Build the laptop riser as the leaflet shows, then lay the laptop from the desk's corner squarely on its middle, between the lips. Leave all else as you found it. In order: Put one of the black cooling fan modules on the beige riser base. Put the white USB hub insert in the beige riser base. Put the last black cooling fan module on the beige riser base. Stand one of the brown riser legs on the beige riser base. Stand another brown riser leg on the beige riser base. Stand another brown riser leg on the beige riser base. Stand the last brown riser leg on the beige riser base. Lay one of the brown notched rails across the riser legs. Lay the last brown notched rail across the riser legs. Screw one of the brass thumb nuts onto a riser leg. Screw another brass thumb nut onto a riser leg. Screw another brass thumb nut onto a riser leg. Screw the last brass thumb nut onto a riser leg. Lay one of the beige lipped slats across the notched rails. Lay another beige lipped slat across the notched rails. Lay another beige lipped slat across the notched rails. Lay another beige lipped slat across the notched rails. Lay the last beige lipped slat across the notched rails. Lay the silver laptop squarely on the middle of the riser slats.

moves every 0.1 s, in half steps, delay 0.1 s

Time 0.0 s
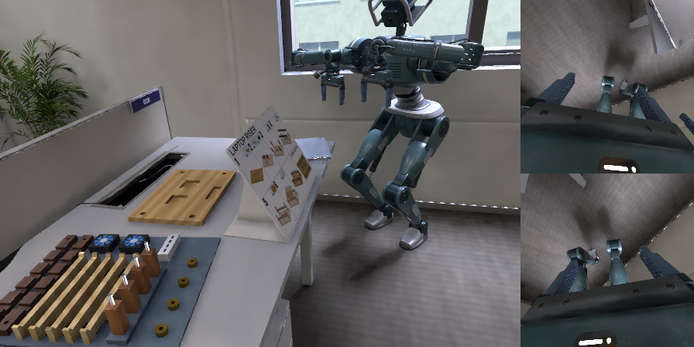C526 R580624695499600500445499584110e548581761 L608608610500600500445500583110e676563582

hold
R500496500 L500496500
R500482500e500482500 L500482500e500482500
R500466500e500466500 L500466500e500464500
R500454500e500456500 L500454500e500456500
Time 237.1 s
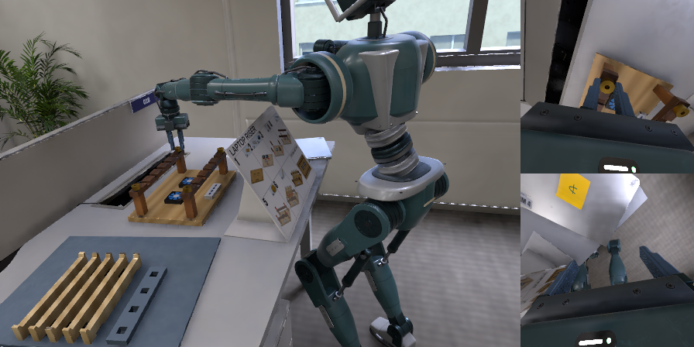C526 R557603600500600501577499564110e619559640 L414625575500600500598500481025e458558515

L497502499501618502500e498500501
L498502501500618500500
L498502501501620502500
L500502500501620502500
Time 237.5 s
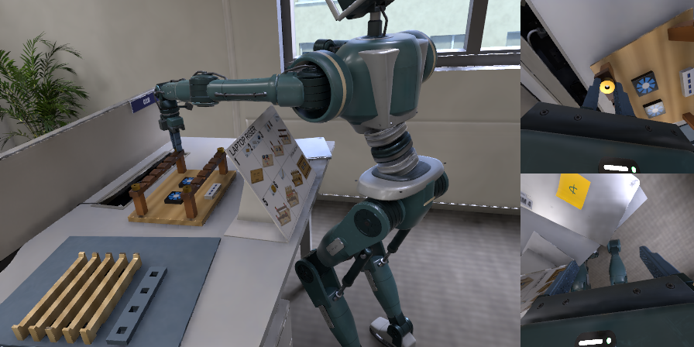C526 R557603600500600501577499564110e619558640 L414625575500600500536500407025e458559515

L500502500501618502500
L500502500501618502500e497496499
L500502500500610500500
L500502500500570500500
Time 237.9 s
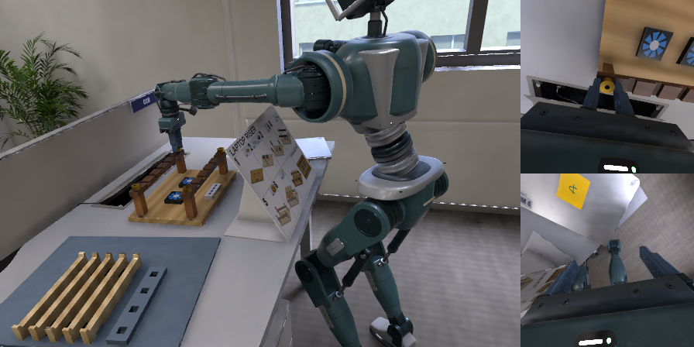C526 R557603600500600501577499564110e619558640 L414625575500600500460500409025e458559514

hold
L500502500500504500500
hold
L500502500500492500510
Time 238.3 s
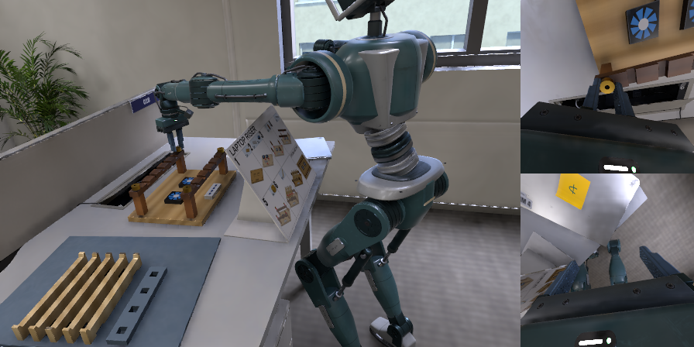C526 R557603600500600501577499564110e619558640 L414625575500600500433500425025e458559514

L500502500500450500507
L500500500500404500500
L500498500500386500500
L500500500499382498500e500492504
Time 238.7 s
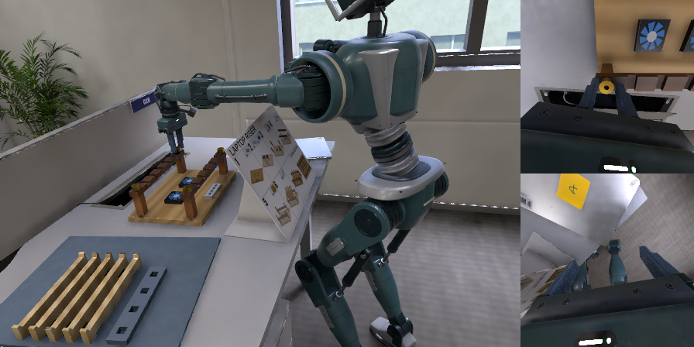C526 R556603600500600501577499564110e619558640 L414625575499600500465500406032e458560514

L501500502501382497500
L499498503500382500500
L500500500500382500500e498494501
L500500500500382500500
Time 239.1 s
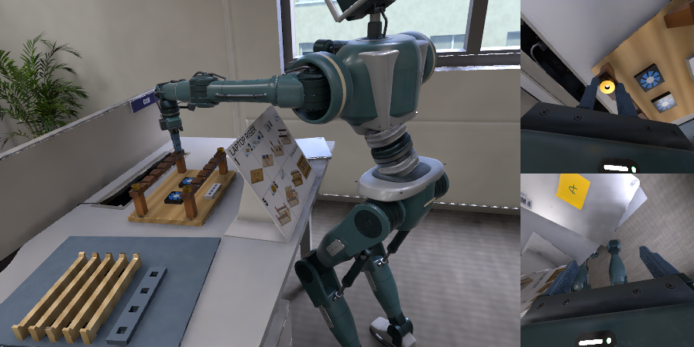C526 R557603600500600501577499564110e619558640 L414625575500600500560500420032e458558515

L500498500500380500500
Re498500501 L500500500499380498500e501496502
L500500500499382498500
L500500500500382500500
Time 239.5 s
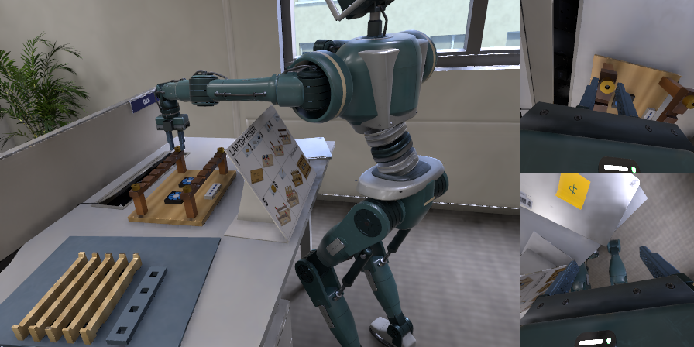C526 R556603600500600501577499564110e619558640 L414625575500600500600500498032e458558515

L500500500500382500500
Re498500501 L499500498500382500500e501492502
L500500500502382499500
L500500500502382499500
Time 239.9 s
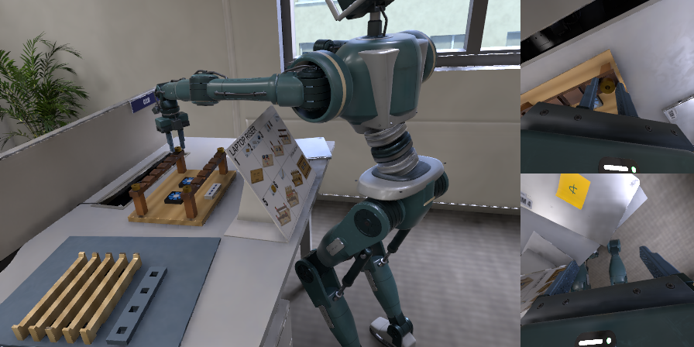C526 R556603600500600501577499564110e619558640 L414625575499600500564500577032e458557515

L500500500499380498500
L500500500499380498500e504492507
L500500500500382500500
L500498500500382500500
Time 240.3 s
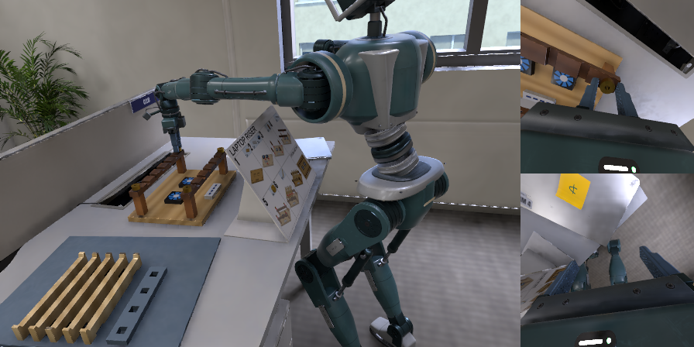C526 R556603600500600501577499564110e619558640 L414625575500600500490500600032e458556516

L500500500500382500500
L500502500500382500500e501494502
L500500500500382500500
L500498500502390499500
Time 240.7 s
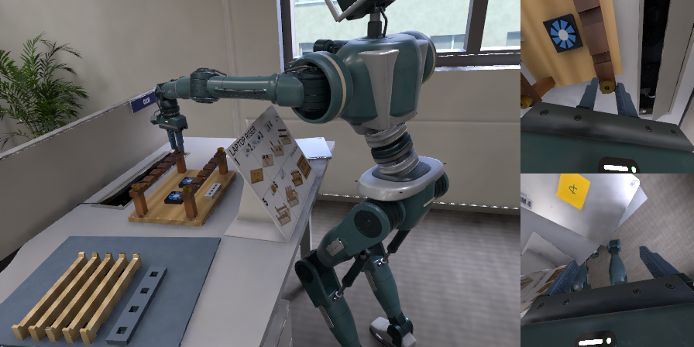C526 R557603600500600501577499564110e619558640 L414625575500600500411500545032e458555516

L500500500502430499500
L500500500500484500484
L500500500500546500500e501498502
L500500500500594500500
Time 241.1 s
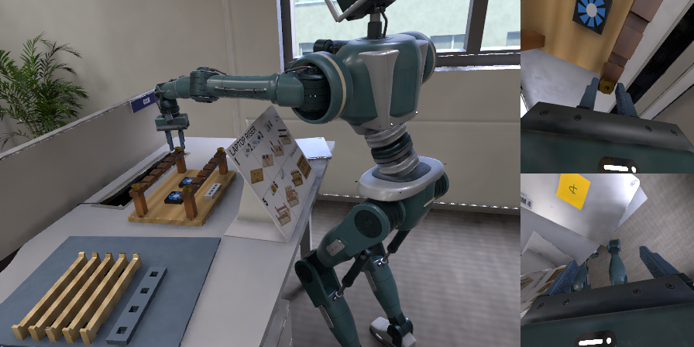C526 R556603600500600501577499564110e619558640 L414625575500600500400500507028e458555515

L500500500500616500500
L500500500500618500500e501502502
L500500500501618502500
L500500500501618502500
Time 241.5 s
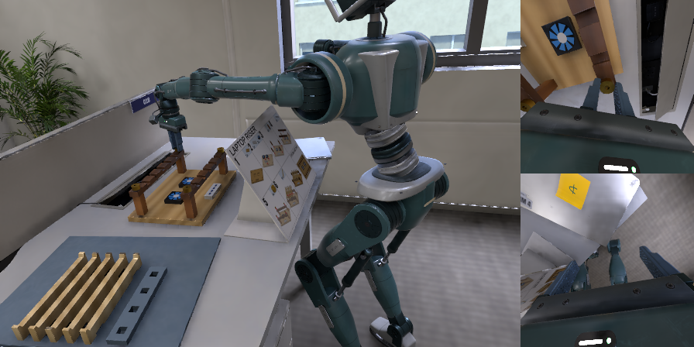C526 R556603600500600501577499564110e619558640 L414625575500600500444500583025e458556515

L500500500500618500500
L500500500500620500500e501502502
L500500500501620502500
L500502500501618502500
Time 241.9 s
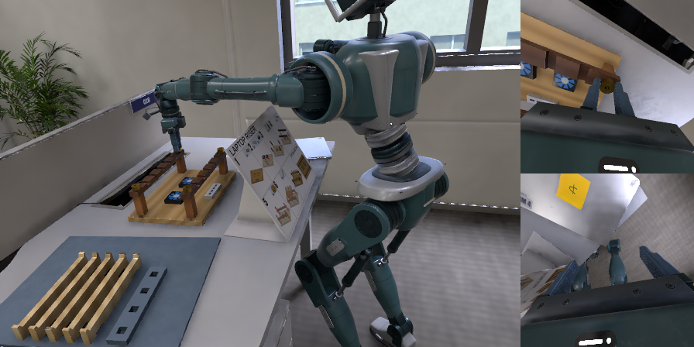C526 R556603600500600501577499564110e619558640 L414625575500600500530500595025e458557515

Re498500501 L500502500500618500500e500502500
L500502500500618500500
L500502500501618502500
L500502500501620502500
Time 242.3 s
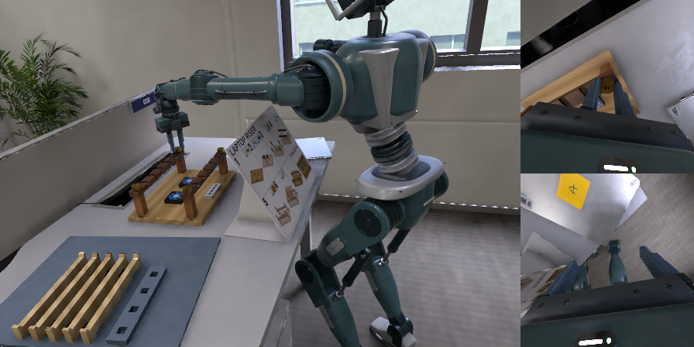C526 R557603600500600501577499564110e619558640 L414625575500600500593500537025e458558515

L499502498500620500500e499500498
L499502498500618500500
L500502500499618503500
L500502500499618503500
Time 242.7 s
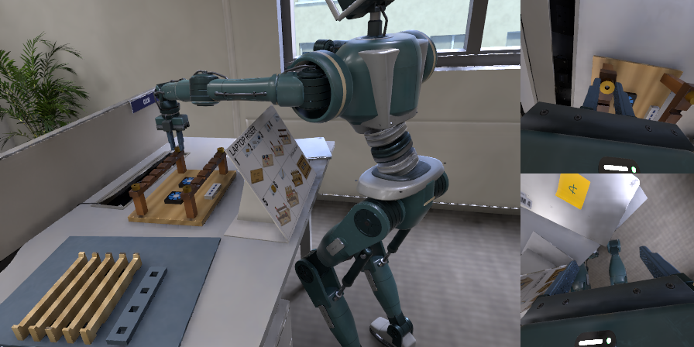C526 R557603600500600501577499564110e619558640 L414625575500600501591500460025e458558515

L500502500500618500500e500500500
L497502499500618500500
L498502501501620502500
L500502500501620502500e498502497
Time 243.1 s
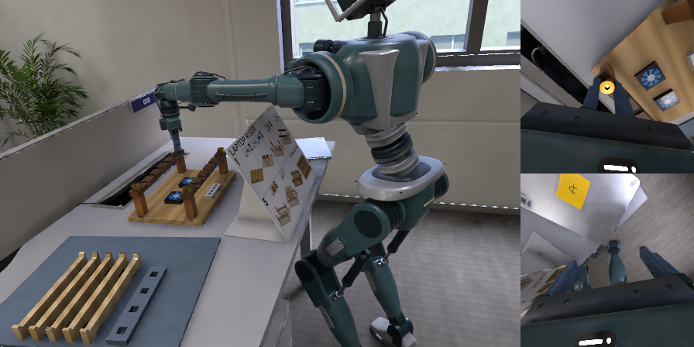C526 R557603600500600501577499564110e619559640 L414625575500600500514500401025e458559515

L500502500501618502500
L500502500500610500500
L498502501500568500500
L500502500500524500500
